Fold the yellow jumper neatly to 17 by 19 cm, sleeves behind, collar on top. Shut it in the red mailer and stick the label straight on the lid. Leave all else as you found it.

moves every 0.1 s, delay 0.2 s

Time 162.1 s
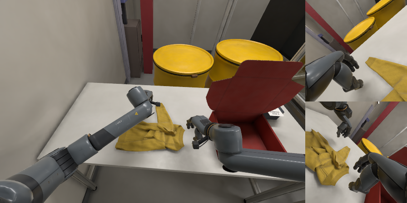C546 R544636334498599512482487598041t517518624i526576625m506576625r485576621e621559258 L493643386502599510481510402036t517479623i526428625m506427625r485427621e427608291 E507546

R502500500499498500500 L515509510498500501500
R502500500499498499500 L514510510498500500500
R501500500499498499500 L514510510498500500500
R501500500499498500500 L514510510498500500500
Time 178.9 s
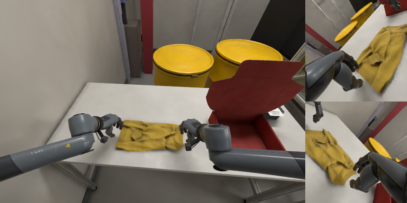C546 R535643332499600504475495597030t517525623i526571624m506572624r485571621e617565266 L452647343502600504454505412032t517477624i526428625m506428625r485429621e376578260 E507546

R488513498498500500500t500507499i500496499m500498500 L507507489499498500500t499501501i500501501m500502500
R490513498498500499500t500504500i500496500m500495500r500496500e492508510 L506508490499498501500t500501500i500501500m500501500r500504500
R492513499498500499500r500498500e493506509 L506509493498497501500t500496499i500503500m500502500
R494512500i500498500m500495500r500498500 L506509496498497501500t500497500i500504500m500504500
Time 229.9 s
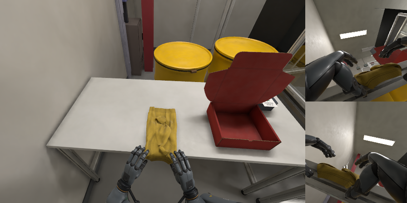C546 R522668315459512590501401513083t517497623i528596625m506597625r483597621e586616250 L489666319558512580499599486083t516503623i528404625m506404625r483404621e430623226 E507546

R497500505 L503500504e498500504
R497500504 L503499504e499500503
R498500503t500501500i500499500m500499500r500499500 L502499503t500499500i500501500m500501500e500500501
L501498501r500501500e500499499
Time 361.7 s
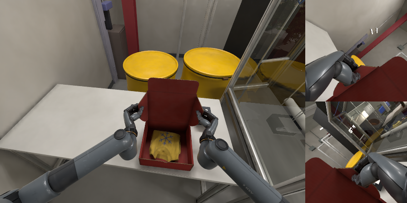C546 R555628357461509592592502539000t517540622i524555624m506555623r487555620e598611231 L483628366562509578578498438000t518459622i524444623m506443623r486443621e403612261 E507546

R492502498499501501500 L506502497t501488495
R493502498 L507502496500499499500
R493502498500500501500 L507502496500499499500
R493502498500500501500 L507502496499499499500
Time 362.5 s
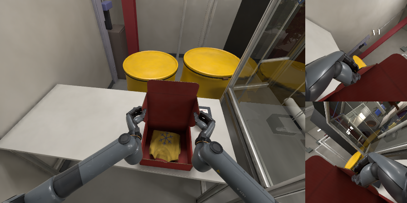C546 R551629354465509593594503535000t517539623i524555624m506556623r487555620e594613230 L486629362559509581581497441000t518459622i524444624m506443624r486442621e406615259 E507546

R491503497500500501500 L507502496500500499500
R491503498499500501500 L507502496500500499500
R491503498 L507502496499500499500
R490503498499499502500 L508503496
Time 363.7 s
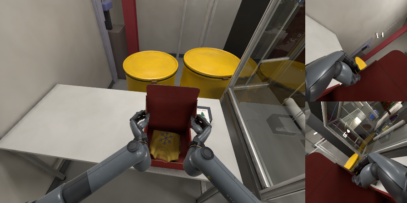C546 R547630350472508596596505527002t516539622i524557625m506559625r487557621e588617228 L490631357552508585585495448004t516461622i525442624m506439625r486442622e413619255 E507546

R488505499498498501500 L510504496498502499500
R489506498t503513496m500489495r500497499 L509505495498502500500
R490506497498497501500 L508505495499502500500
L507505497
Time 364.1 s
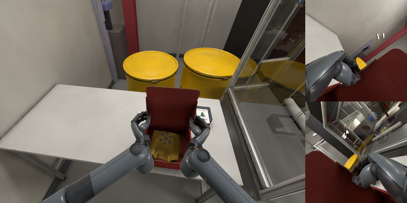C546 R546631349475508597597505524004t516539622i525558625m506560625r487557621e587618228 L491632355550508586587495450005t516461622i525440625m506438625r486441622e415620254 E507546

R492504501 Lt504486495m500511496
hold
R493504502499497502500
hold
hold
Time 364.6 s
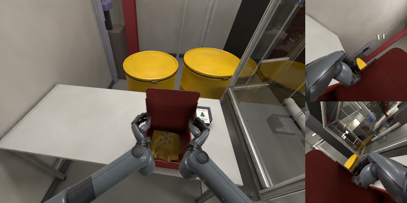C546 R546632348476508597597505524005t516538623i525559625m506560625r487556621e586618227 L491632354549508587587495451005t517461623i525440625m506438625r486441622e415620254 E507546

Rt503513496i499489496r500498499
R492504501498495501500t503511497 L507504500498504500500t504488496i499511496m500510496r500501500
R491505500497494501500t503510497i499490497m500489495r500499500 L507505498497504500500t504489496i499510496m500509496
R491507499497494501500i499490497m500489495 L507506497497505499500t503489496
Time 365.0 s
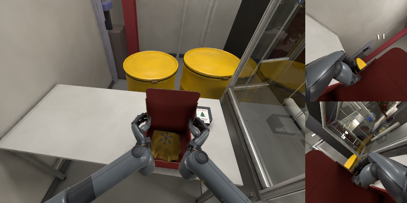C546 R546632348476508597597505524005t516538623i525559625m506561625r487557621e587618227 L491632354549508587587495451006t517461623i525440625m506438625r486442622e415620254 E507546

R491507499497494501500t503510497i499491497m500489495 L507506497497505499500t503490497i499510497
R491507499m500489495 L506506497
R492507499 L505506497i499510497
R493507499 L505506496498503500500t501490497m500508497r500505498
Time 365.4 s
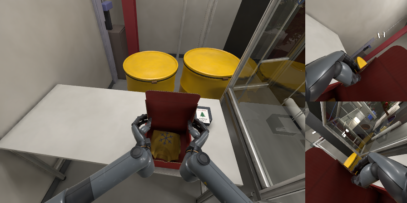C546 R544633346473510596596506527009t517536624i525561626m506562626r487556621e588617226 L492634353551510585586494449008t518463623i525439625m506437625r486442622e415620253 E507546

R494507499498497501500 L504506496497503500500i499510497
R494506498498497501500t501510497m500489496r500498499 L504505496
R494506497498497501500 L504505496m500508497r500501500
R494506497498497501500 L504505496
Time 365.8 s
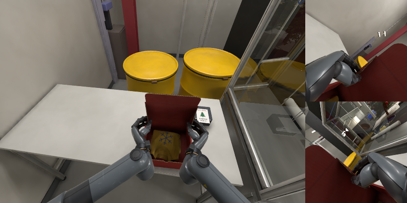C546 R544635344473511596596507527009t518536624i525561626m506561625r487556621e587617224 L491635350551512585586493449008t518463623i525439625m506438625r487444621e414620251 E507546

R494506497 L504506497498503499500e496498501
R494507497498497501500 L504506497e496498502
R494506498 L504505497
R494506498 L503505497498502500500
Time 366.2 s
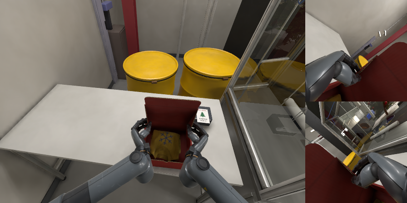C546 R543636342472512595596507527008t517536623i525561626m506561626r487554620e587617223 L491637348552512585586492449008t517463623i525439625m506438625r487444622e413620251 E507546

R495506497498497501500 L503505497
R495506497 L503506496
R495506498 L503505496498503499500m500507498r500503499
R495506498499497501500 L503505497
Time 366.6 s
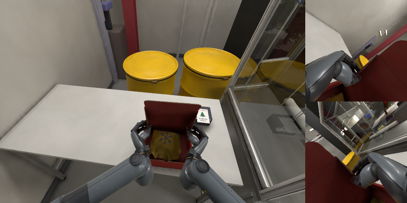C546 R543638340472513595596508527008t517536623i525561626m506561626r487554620e588617221 L491638346551513585586492449008t517463623i525439625m506439625r487445621e412620249 E507546

R495506497 L503505497
R495506497498497501500 L503506496
R495506497 L503506496498502500500m500507497r500501500
R495506497 L503506497
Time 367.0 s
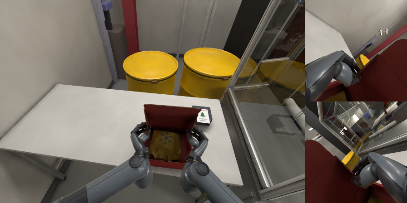C546 R543640338472514595596509527008t517536623i525561626m506560625r487554620e588617220 L491640345552514584585491449008t517463623i525439625m506439625r487446621e412619248 E507546

R495506497499498501500 L503505497
R495506497498498501500 L503505496499502499500
R495506497 L503505497
R495505497 L503505497498502499500m500506498r500502499
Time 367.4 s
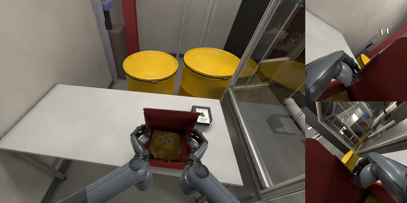C546 R543642337472515595596510527007t517536623i525560625m506560625r487554620e587617219 L490642343552515584585490449007t517463623i525439625m506439625r487446621e412619247 E507546

R495505497499497501500 L503506496
R496506497 L502506497t503490497r500501500
R496506497498498501500 L502505497499502500500
R496505498 L502504497
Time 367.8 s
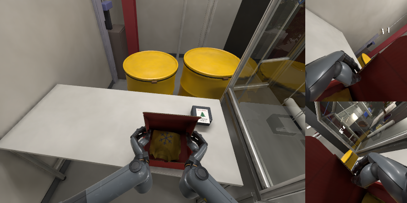C546 R542643335471516595596510527007t516536623i525560625m506559625r487554620e587616217 L490644341552516584585489449007t517463623i525440625m506440625r487447621e412619245 E507546

hold
L503501500
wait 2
R496501500 L502501500
R497502498501498500500 L501502498501501499500
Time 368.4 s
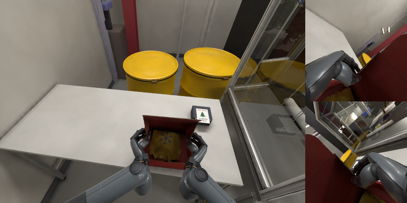C546 R542645334472517594596511527007t517536623i525560625m506559625r487554620e587616217 L490645340552516584585489449007t518463623i525440625m506440625r487448621e412619245 E507546

R498504497502498500500 L500504497
R498505497 L501505496500501500500
R497505497500498501500 L501505496
R497505497 L501505497
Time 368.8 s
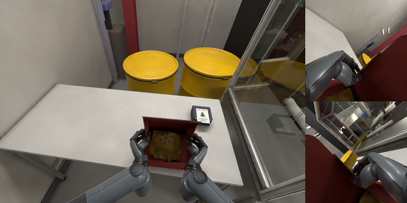C546 R543646333472515595596510527006t517536623i525560625m506558625r487554620e587616216 L489646339552515584586490449006t518462623i525440625m506440625r487448621e412619244 E507546

R497506497 L501506497
R497506497 L502506497
R497506497499498501500 L502506497499502499500t501491497m500504498
R497506497 L501505497
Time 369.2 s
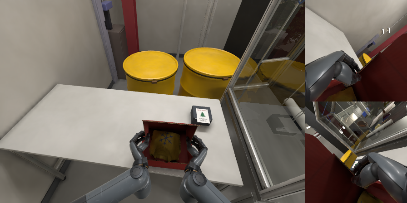C546 R542648332471515595596510527005t517536623i525559625m506558625r487554620e587616215 L489648338552516584586490449005t518462623i525440625m506441625r487448621e412619243 E507546

R497506497 L501506497
R497505498499497500500 L501506497499502500500
R497505498 L501505498
R498506498499498501500t504510497m500494497 L501505498
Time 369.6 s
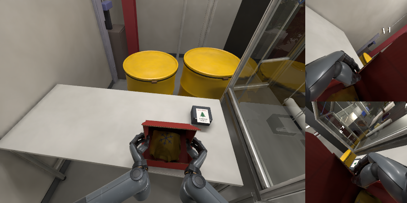C546 R542650330470516594595510528005t516536623i525559625m506558625r487554620e587616214 L489651337552516584585489449005t518462623i525440625m506441625r487448621e411619242 E507546

R498506498 L501506497
R497506498 L501506497
R497505498 L502506498499502499500
R498505498499498501500 L502506498
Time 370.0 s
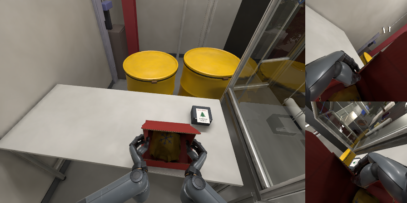C546 R542652329470516594595511528004t518537623i525559625m506557624r487554620e587616214 L489653336553516583585489449004t518461623i525441625m506441624r487448621e411619242 E507546

R498506498 L501507498499502500500
R498506498 L501507498
R498506498t502509497 L501507498499502500500
R498506499499497501500 L502507498
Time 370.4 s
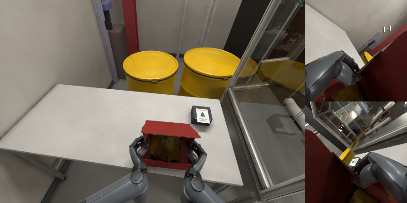C546 R542654328470516594595512529004t518537623i525559625m506557624r487554620e587616214 L488655335553517583585488448004t518461623i525441625m506441624r487448621e411619242 E507546

R498506499e505498503 L501507498e498499503
R498505499 L501506498
R498503500
hold
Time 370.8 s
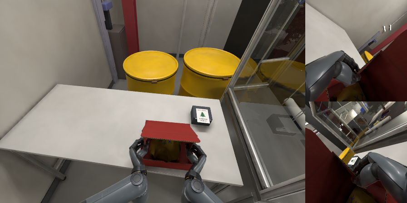C546 R542657327468517593595512530004t517537623i525558625m506557624r487554620e587616214 L488657334554517583584488447004t518461623i525441625m506441624r487448621e411619242 E507546

hold
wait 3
Rt501508498 L501501500499502499500t500491497m500503499
Rt501506498i500494498m500496498 Lt500494498i500507498m500502500
R499500500500497500500t500502500i500498500m500499500 L501500501500503499500t500498499i500502499m500501500
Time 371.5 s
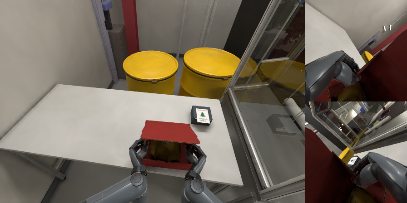C546 R542657327468517593595512530004t517537623i525558625m506557624r487554620e587616214 L488658334554517582584488447004t518461623i525441625m506441624r487448621e411619242 E507546

Rt501500500i500501500m500501500 L500500501t501501500i500499500m500499500r500499500
R500499501t501499500i500501500r500502500 Lt501501500r500498500
R501499501499498501500t501501500i500499500m500499500r500501500 L500499501500502499500t501499500r500499500
Rt500500499i500499500m500500499 L499499501500503499500t500501500i500499500m500499500r500499500
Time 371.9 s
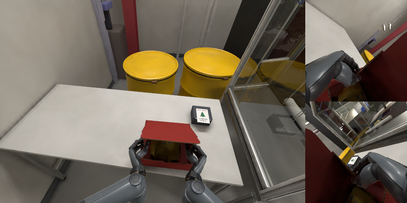C546 R542657327467517593594512532007t517536623i525560625m506558624r487554620e588615214 L488658334556517581583487445007t518463623i525439625m506440624r487447621e409618242 E507546

R501499500500498500500t500498500i500501500m500502500r500502500 L499499501t500502500i500498500m500497500r500498500
R500499500500498500500t500491500i501509499m500509500r499511500 L499499501500502500500t499510500i501492500m500491500r499493499
R501499500500498501500t499490501i501512499m500511501r499512500 L499498500500502500500t499511501i501491500m500489500r499488500
R501498497499497501500i501509498 L498498498499503499500i501492499m500494500r499490500
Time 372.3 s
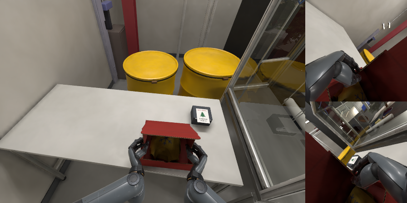C546 R543656327464517592593513534011t518533623i525563625m506560624r486558620e590614213 L488657334559517579581486443013t518465623i525436625m506437624r487444621e408617242 E507546

R500498492499497501500t499498500i500500499m500502500r500503501 L497498494498503499500t499503500i500500499m500501500r499492501
R499497487499497501500t500498500i500499500m500501500r500503501 L496496490498503499500t500503500i500501500m500501500r500495500
R499496483499497501500i500498501 L496496486498503499500
R499496480498497501500r500502500 L496495484499503499500t500502500r500498500
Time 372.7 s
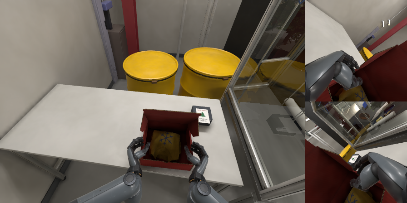C546 R543656324460518590591515538025t517527624i526569624m506568624r486567621e593612211 L487656332562518576578484440026t517474623i526431624m506432624r486433621e404615241 E507546

R498496479498497502500t500498500m500501500 L496495483499503499500
R498496480499497502500 L495495483498503499500r500499500
R498495481499497501500t500499500 L495494485498503499500
R499495484499496501500 L495494488498503500500
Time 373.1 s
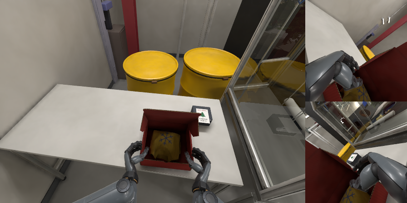C546 R542654315456519588589518541028t517524624i526569625m506569624r485569621e596607206 L485654325566519573575481437028t517475624i526431625m506431624r485431621e398611238 E507546

R501495488498496501500t500499500i500502500m500501500r500501500 L496495490498504499500t500502500i500499500m500499500r500499500
R504496491498497502500 L495495493498504499500
R506496494498497502500t500498500i500502500m500502500r500502500 L492495496498503499500t500502500i500498500m500498500r500498500
R509495494498497502500 L489495497497503499500
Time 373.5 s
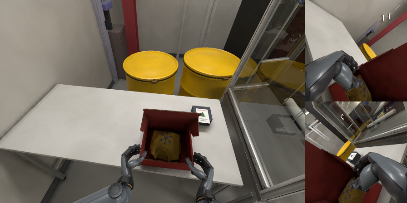C546 R542652309451520585587521545030t517524624i526570625m506570625r485570621e601601202 L483652320570520569572478434030t517476623i526430625m506430625r485430621e393606236 E507546

R512495494497496502500t500498500i500501500m500502500r500502500 L487495498497504498500t500501500i500498500m500498500r500498500
R514495494497496502500 L485496499497504498500t500501500i500499500
R515495495498497502500i500502500 L484496500497503499500t500502500i500499500r500499500e482479507
R516495495498497501500t500499500i500501500m500501500r500501500 L483496500498503499500m500499500
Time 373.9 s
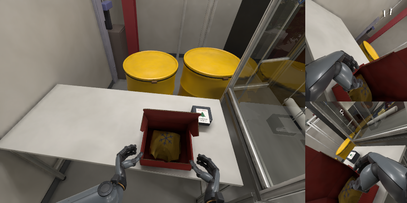C546 R547650307446522581584525549033t517522624i526571625m506572625r485572621e607593202 L478650319574521564568474431033t517478623i526428625m506428625r485428621e386599237 E507546

R516495496498497501500t500499500i500501500m500501500r500501500e516477504 L483495501498503499500i500499500m500499500r500499500
R516496497498498502500e514478505 L483496502498502499500t500501500m500499500
R515496497499498502500 L485496503498502499500
R509497498 L491498502
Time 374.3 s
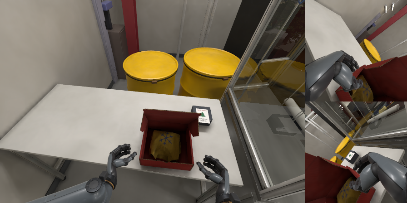C546 R554648305442523578581529551035t517521624i526573625m506573625r485573621e614584203 L470648319576523560565471429035t517479623i526427625m506427625r485427621e380590240 E507546

R503499499
hold
hold
R502496510501500499500 L501496508502500500500
R505492520502499499500 L503491517503500501500
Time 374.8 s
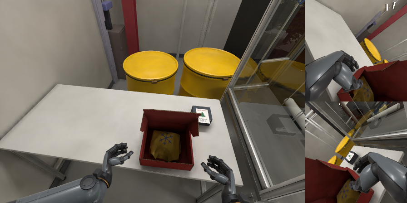C546 R556647304441523578580530552035t516521624i526573625m506573625r485573621e615581203 L468648320577523559564469429036t517479623i526427625m506427625r485427621e378587241 E507546

R506489528503499498500 L505488524504500501500
R507487532504499498500 L506487528504500501500
R506486535504499499500 L506487530504500501500
R506487535504499498500 L507486530504501501500
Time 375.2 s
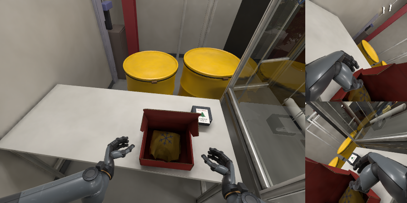C546 R558643315441521578580525554035t516521624i526573625m506573625r485573621e617582209 L470643329577520561564474428036t517479623i526427625m506427625r485427621e379590245 E507546

R505487534504499498500 L507487529504501501500
R503489532503499498500 L507489528504500501500
R502491530503499499500 L507491526504500501500
R501493526504499499500 L508493523504500500500
